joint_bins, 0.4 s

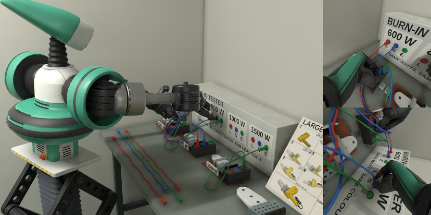R joints 87 27 -103 64 48 -29 -16, 729 -149 921, 63 -43 -64, 45 88 -15, 1, tips 14 35 124, 16 58 126, 6 44 68, -10 41 60, -22 41 55. L joints 45 8 -38 68 6 -51 87, 687 26 882, 34 -57 -75, -83 -56 5, 1, tips 14 -35 124, 16 -58 125, 7 -44 68, -10 -42 60, -21 -40 55. Torso joints 293. Base. Camera -623 -1050 1559, 70 63 -34, 67 -75 -2

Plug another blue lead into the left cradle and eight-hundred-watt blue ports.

130 123 124 117 149 131 106 0 129 134 126 129 124 126 128 128 126 128 128 126 128 128 127 127 130 126 126 129 135 124 0 129 114 122 130 141 122 128 128 126 128 127 126 128 128 126 128 128 128 128
